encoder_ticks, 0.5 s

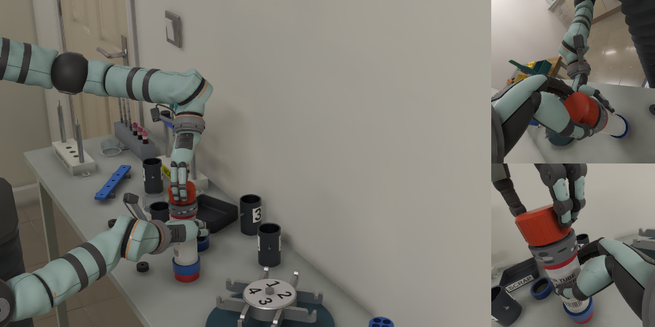R joints 8 12 -24 94 34 -34 67, 478 -39 936, 23 84 -50, 96 -27 0, 41, tips 13 13 104, 18 67 105, 4 67 105. L joints 68 17 -56 58 125 -92 -43, 480 -33 1027, 0 0 -100, 41 91 0, 53, tips 12 -7 105, 18 -74 105, 3 -72 105. Torso joints 385. Base. Camera 131 -1403 1712, 31 86 -41, 94 -34 -2
2141,2185,1773,3122,2439,1658,2811,41,13,13,104,18,67,105,4,67,105,2822,2247,1416,2705,3474,1001,1558,53,12,-7,105,18,-74,105,3,-72,105,385,0,0,2048

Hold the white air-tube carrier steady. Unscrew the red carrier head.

2142,2187,1771,3116,2440,1662,2808,26,14,55,87,17,38,97,4,51,102,2780,2390,1309,3069,2946,1317,2397,48,12,-13,105,18,-74,105,3,-72,106,385,0,0,2048
